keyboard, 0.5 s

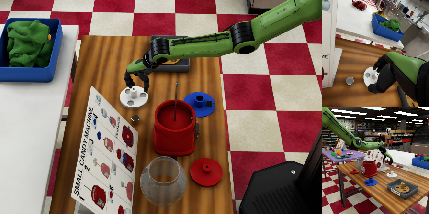R -74 1273 1158, 7 99 -11, -84 12 52, 48, tips 15 15 124, 24 78 126, 6 78 126, -10 40 66. Base. Camera 1406, 1 77 64, 100 -1 0

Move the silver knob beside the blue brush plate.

> a1 x1 B 0 0 5.0
